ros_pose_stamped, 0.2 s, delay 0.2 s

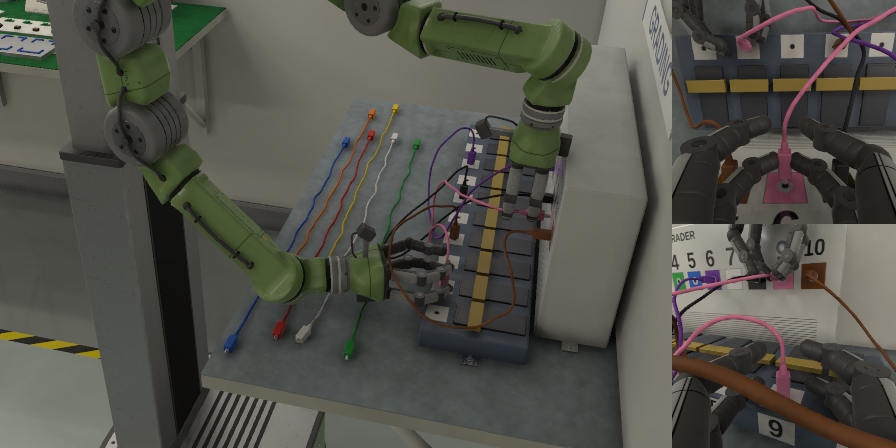R 474 -142 70, 94 34 1, 34 -94 2, 28, tips 18 -22 147, 18 22 147, -18 27 146, -18 -26 147. L 582 -84 167, -4 0 -100, 5 100 0, 23, tips 18 20 146, 18 -19 146, -18 -10 146, -18 12 146. Base. Camera 535 -1161 816, -19 81 -55, 97 24 2
right_pose: {position: {x: 0.4743, y: -0.1416, z: 0.0703}, orientation: {x: -0.692, y: -0.127, z: -0.701, w: 0.115}}
right_gripper: {position: 0.0276}
right_thumb: {thumb_x: 0.0181, thumb_y: -0.0219, thumb_z: 0.1466}
right_index: {index_x: 0.0184, index_y: 0.0217, index_z: 0.1468}
right_middle: {middle_x: -0.0184, middle_y: 0.0268, middle_z: 0.1464}
right_ring: {ring_x: -0.0184, ring_y: -0.0263, ring_z: 0.1469}
left_pose: {position: {x: 0.5824, y: -0.0837, z: 0.1672}, orientation: {x: -0.026, y: -0.999, z: 0.002, w: 0.021}}
left_gripper: {position: 0.0227}
left_thumb: {thumb_x: 0.0181, thumb_y: 0.0198, thumb_z: 0.1464}
left_index: {index_x: 0.0184, index_y: -0.0189, index_z: 0.1464}
left_middle: {middle_x: -0.0184, middle_y: -0.0096, middle_z: 0.1460}
left_ring: {ring_x: -0.0184, ring_y: 0.0119, ring_z: 0.1459}
base: {forward: 0.0000, left: 0.0000, turn_left: 0.000}

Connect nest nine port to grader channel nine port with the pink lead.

right_pose: {position: {x: 0.4732, y: -0.1419, z: 0.0707}, orientation: {x: -0.692, y: -0.127, z: -0.701, w: 0.115}}
right_gripper: {position: 0.0279}
right_thumb: {thumb_x: 0.0181, thumb_y: -0.0221, thumb_z: 0.1461}
right_index: {index_x: 0.0184, index_y: 0.0219, index_z: 0.1467}
right_middle: {middle_x: -0.0184, middle_y: 0.0220, middle_z: 0.1473}
right_ring: {ring_x: -0.0184, ring_y: -0.0223, ring_z: 0.1469}
left_pose: {position: {x: 0.5944, y: -0.0841, z: 0.1676}, orientation: {x: -0.026, y: -0.999, z: 0.001, w: 0.021}}
left_gripper: {position: 0.0229}
left_thumb: {thumb_x: 0.0181, thumb_y: 0.0199, thumb_z: 0.1464}
left_index: {index_x: 0.0184, index_y: -0.0192, index_z: 0.1465}
left_middle: {middle_x: -0.0184, middle_y: 0.0417, middle_z: 0.0987}
left_ring: {ring_x: -0.0184, ring_y: -0.0395, ring_z: 0.1003}
base: {forward: -0.0002, left: 0.0000, turn_left: 0.000}
